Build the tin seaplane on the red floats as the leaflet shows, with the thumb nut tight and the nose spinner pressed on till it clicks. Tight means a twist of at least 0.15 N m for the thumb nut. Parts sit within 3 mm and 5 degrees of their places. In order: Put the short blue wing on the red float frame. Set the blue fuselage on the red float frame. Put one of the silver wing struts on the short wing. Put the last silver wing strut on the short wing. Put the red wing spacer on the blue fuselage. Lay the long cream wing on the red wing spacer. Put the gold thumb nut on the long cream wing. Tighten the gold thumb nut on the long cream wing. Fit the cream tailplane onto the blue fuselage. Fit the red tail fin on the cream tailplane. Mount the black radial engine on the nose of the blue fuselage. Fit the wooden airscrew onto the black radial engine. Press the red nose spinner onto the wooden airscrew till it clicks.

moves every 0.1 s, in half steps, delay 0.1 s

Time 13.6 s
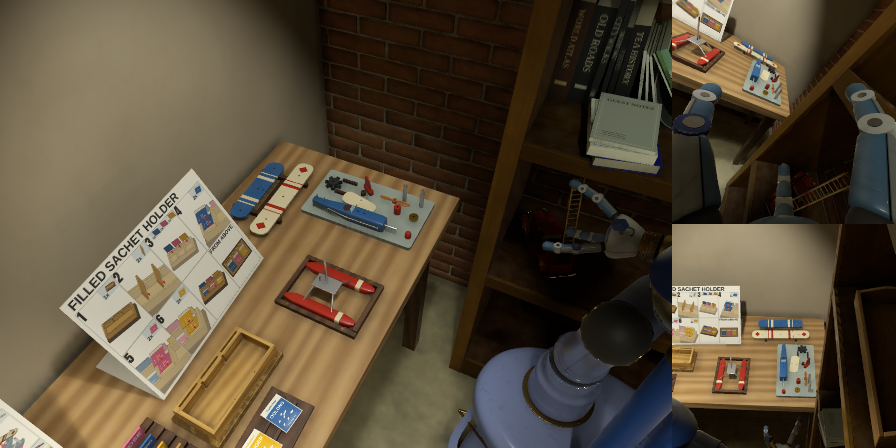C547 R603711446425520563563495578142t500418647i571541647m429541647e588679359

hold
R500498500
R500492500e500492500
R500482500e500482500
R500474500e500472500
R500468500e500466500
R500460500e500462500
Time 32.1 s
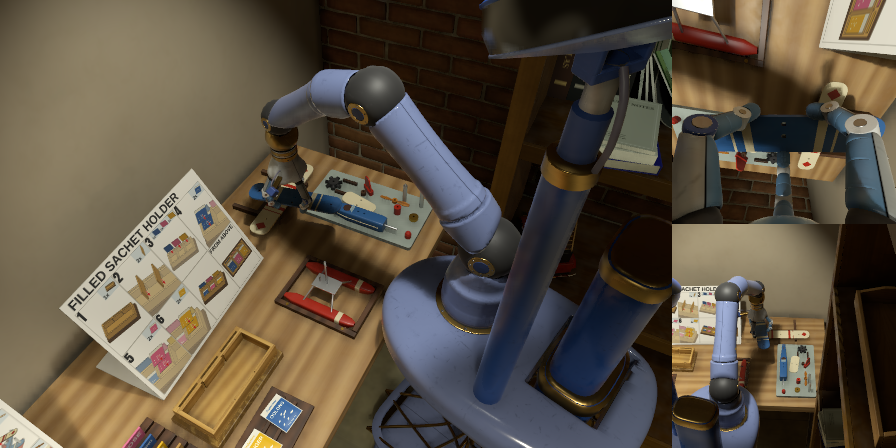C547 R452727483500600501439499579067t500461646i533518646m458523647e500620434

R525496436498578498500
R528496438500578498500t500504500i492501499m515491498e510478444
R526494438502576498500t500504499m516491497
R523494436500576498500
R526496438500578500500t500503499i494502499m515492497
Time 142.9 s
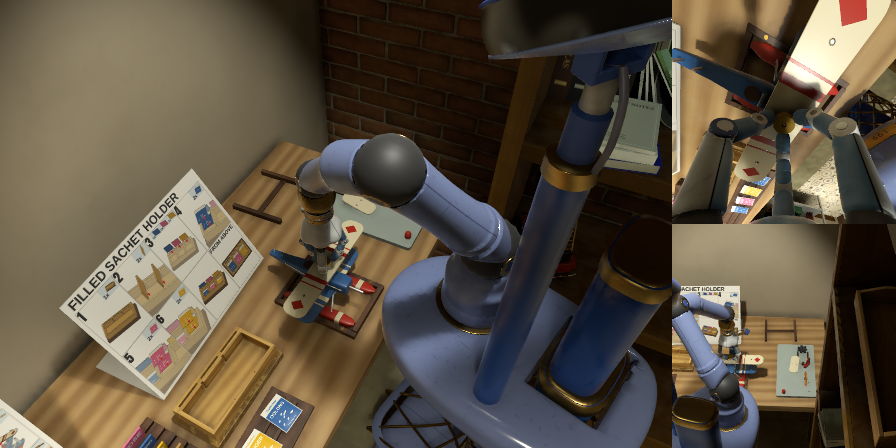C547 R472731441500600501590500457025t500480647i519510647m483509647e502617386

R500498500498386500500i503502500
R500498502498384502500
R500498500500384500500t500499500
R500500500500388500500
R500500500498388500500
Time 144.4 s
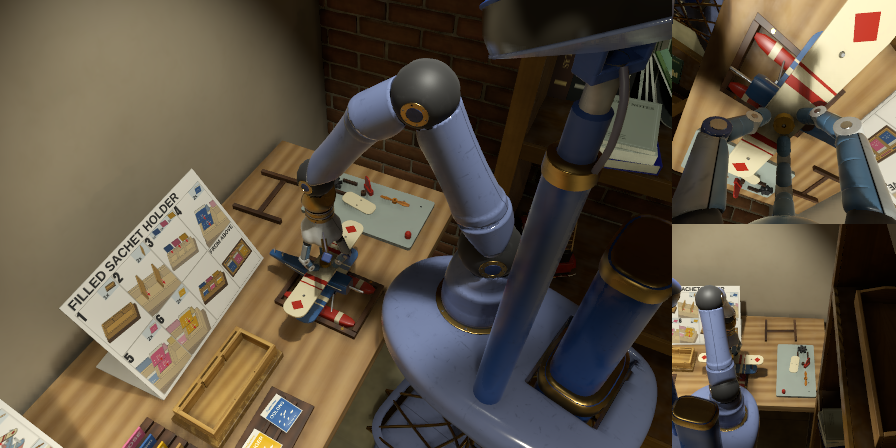C547 R472731441500600499404500528035t500474647i522512647m478512647e516606413

R500500500500386500500
R500500500500386500500
R500500500498386500500
R500500500498388500500
R500500500500388500500
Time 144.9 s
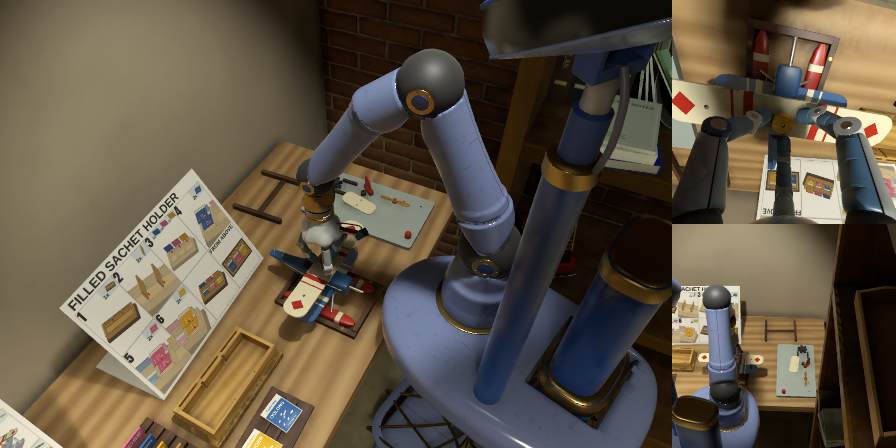C547 R472731441500600499431499427035t500474647i522512647m478512647e519606418

R500498500500388500500e503500510
R500500500498386500500
R500502500498386500500
R500502500500388500500t500503500i497499500m503499500
R500502500500388500500t500506500i496498500m505498500
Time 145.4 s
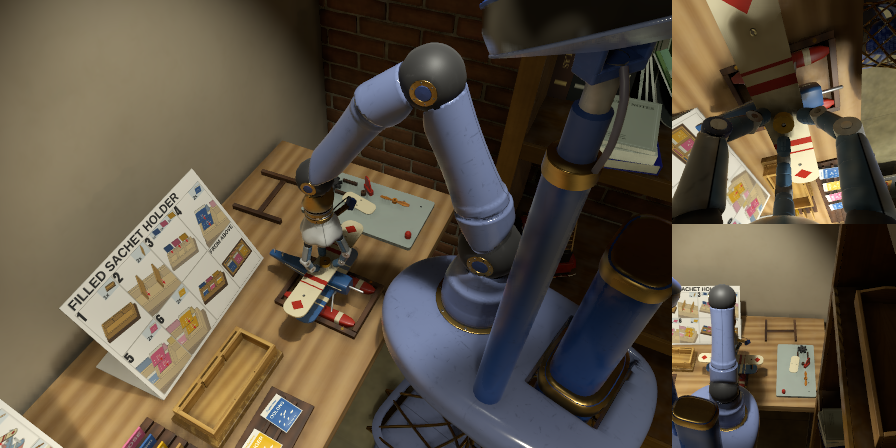C547 R472731441501600500543500410034t500475647i522512647m478512647e520606424

R500502500500394500500i496498500
R500502500500434500500t500506500i496498500m505497500
Rt500506500i496498500m505497500
Rt500506500i496497500m505497500
Rt500503499i497498499m503498499
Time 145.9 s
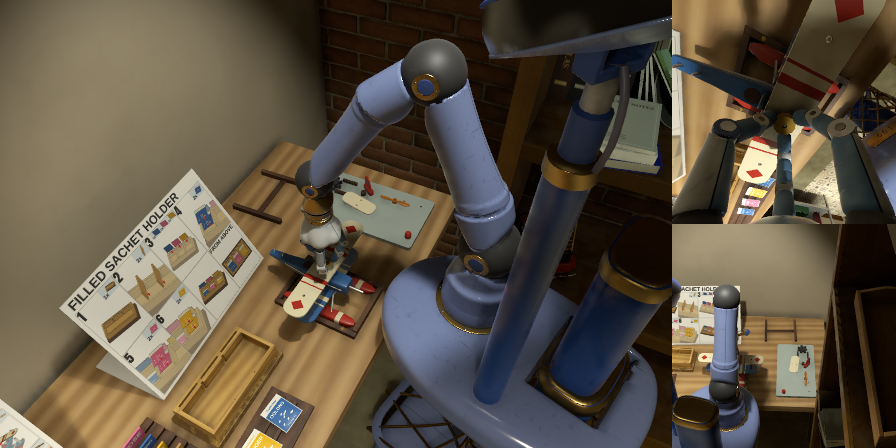C547 R472732441501600501582500443022t500482648i517510647m484510648e521606426

R502500500500508500500t500505497i493496496m507496496
R502500500500548500500t500506496i492495495m508495495
R500500500500592500500i493496497m507496496
R500500500500610500500i494497497
R502498500500614500500m506496497e491500477
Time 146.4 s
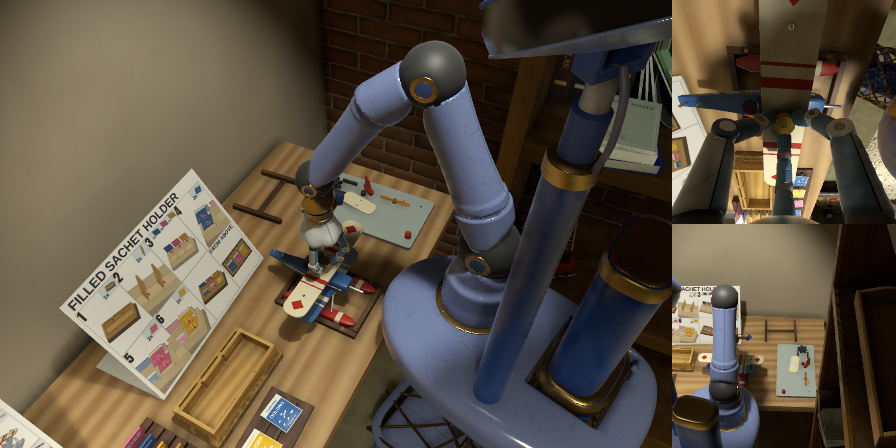C547 R472732441501600500546500411020t500482647i517509646m485509647e520606425

R502498500502614500500
R502500500502614500500
R502500500500614500500
R502498498500614500500
R502498498500614500500
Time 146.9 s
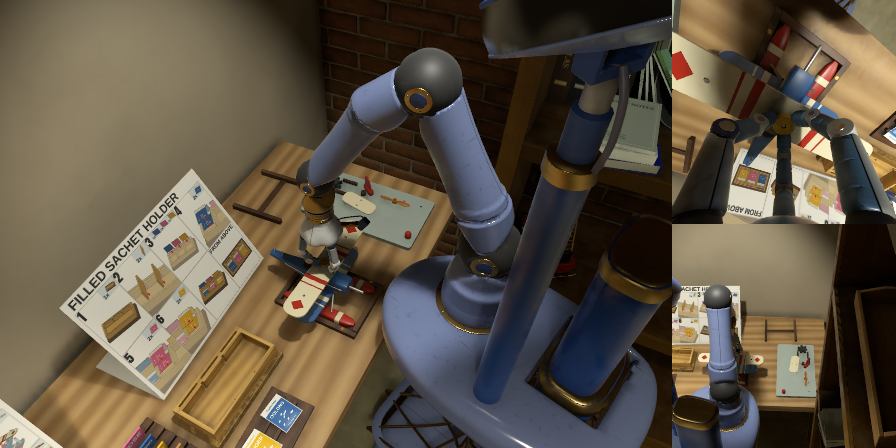C547 R472732441500600499442499419020t500482647i516509646m484509647e518606420

R502500498500612500500
R502500498502612498500
R502498498502614498500
R502498498500614500500
R502500498500614502500e492502475
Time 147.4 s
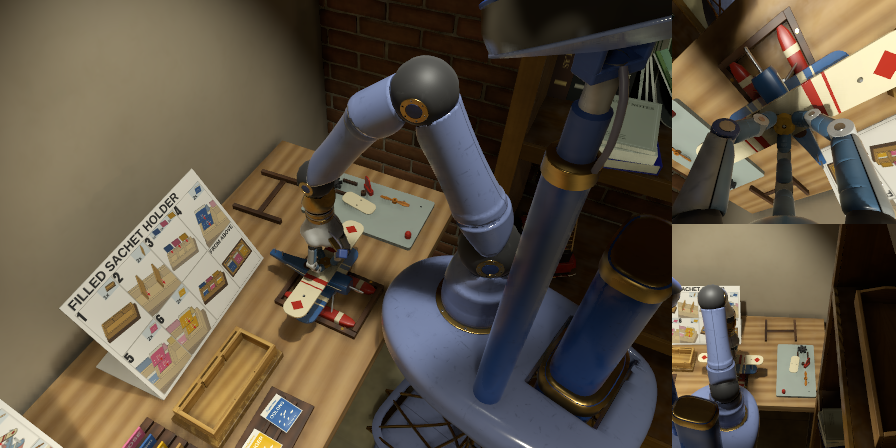C547 R472732441500600499403500526021t500482646i516509646m484509647e516606414

R500500498502614500500
R499498496502612500500
R500498498502612500500m507494497
R500500500500614500500
R498500498500614500500
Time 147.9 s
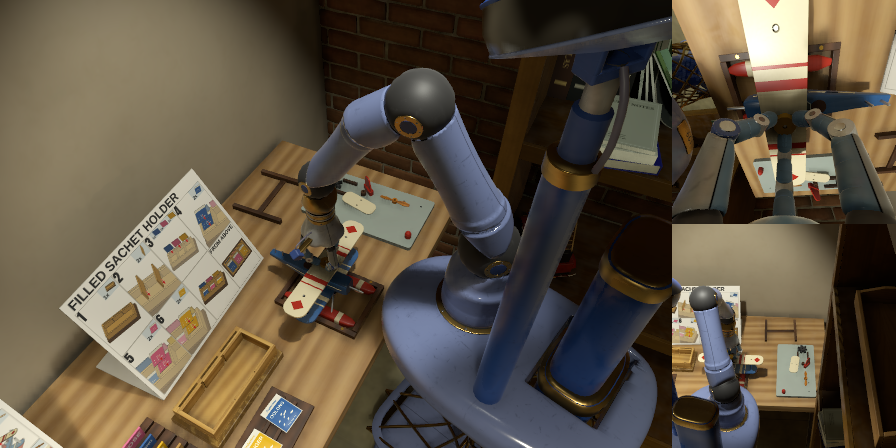C547 R472732441500600500468500595021t500483646i517510646m484510647e514607408

R498498498502612500500
R498498500502612500500
R498500500502614502500e483510464
R500500500502614502500
R500498500502612500500
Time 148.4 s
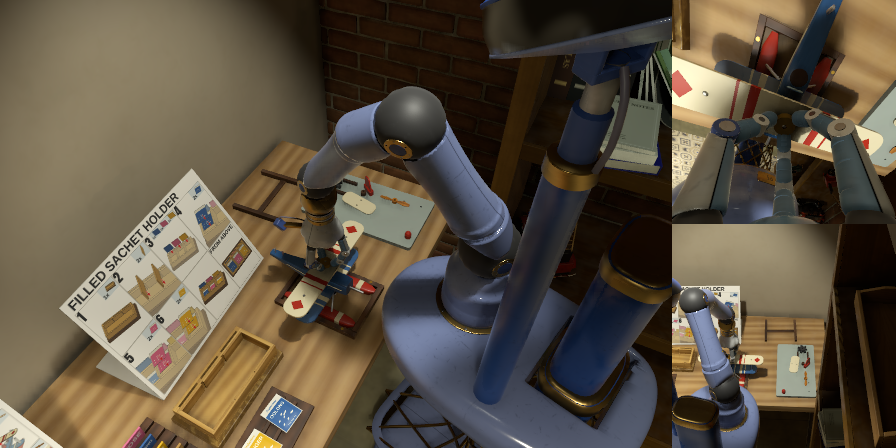C547 R472732440500600501577500563020t500482646i517510646m485509647e509610399

R498498500502612500500
R498500500502614500500
R500500502502614500500
R500498502502614500500t500504498i495498498m505496497
R502498502502612500500t500502499i498499499m502499499
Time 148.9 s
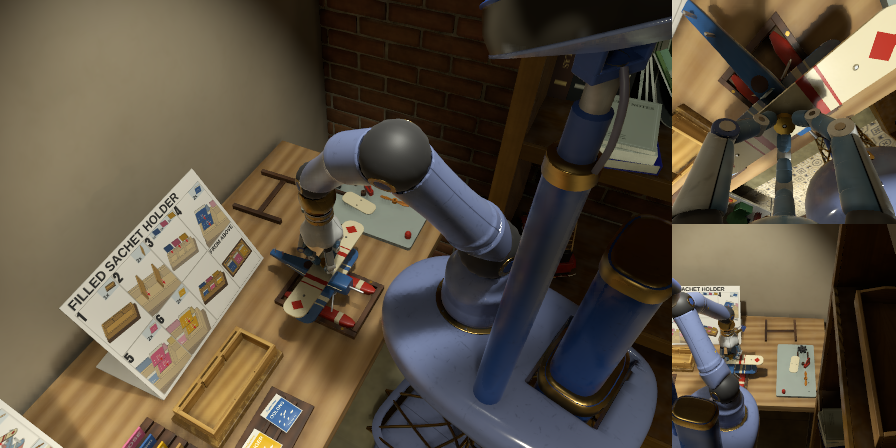C547 R472732441501600501595500470021t500482646i517509646m484509647e504614390

R502498502500598500500t500499500i501500500m499500500
R502498500500516500500t500499500i501501500m499501500
R502498500500430500500t500499500i502501500m499501500
R502496500498392500500t500498500i502502500m498501500e523474533
R500496500498384500500t500495500i505503500m494503500
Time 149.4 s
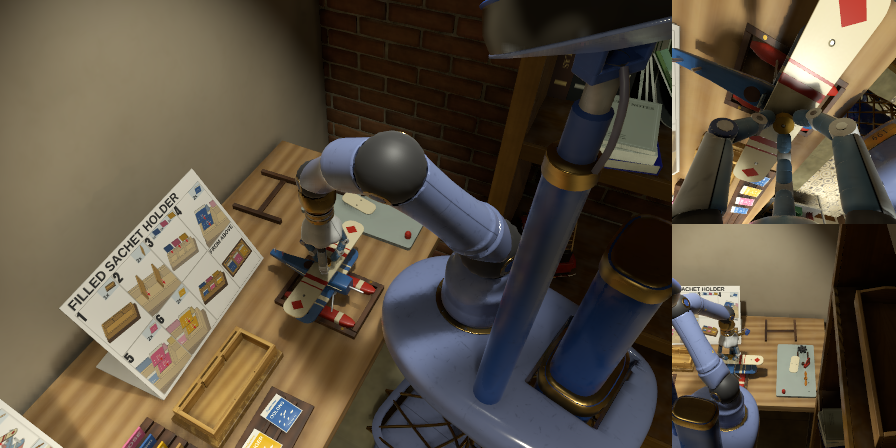C547 R472732441500600500590500457025t500480647i518510646m483510647e503616387

R500498500500386500500t500494499i503502500m495503499
R500500500500386500500t500496499
R500500500498386500500t500499500m499501500
R500498500498386500500
R500498500500388500500
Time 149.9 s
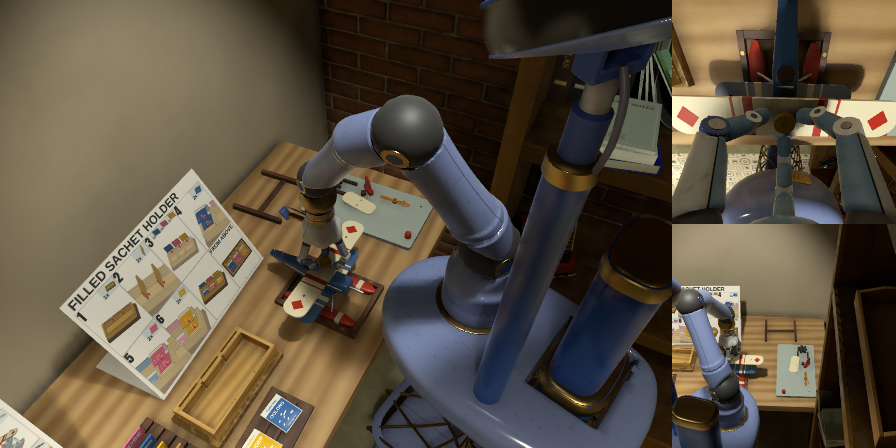C547 R472731441500600501572500570035t500474646i522513646m478513647e510609400

R500500500500388500500
R500500500498386500500
R500500500498388500500
R500498500498388500500
R500498500498386498500
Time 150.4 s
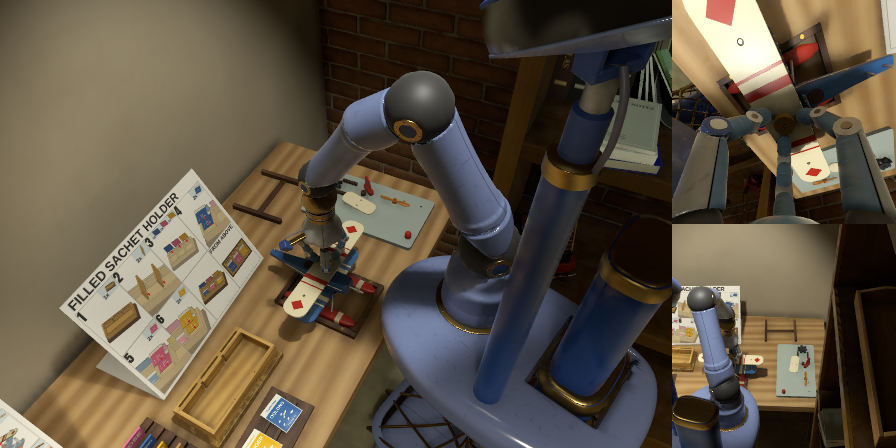C547 R472731440499600500471499596035t500474647i522513646m478513647e514607408

R500500500498388498500e506498517
R500500500498388500500
R500500500498386500500
R500500502500388500500
R500500500500388500500
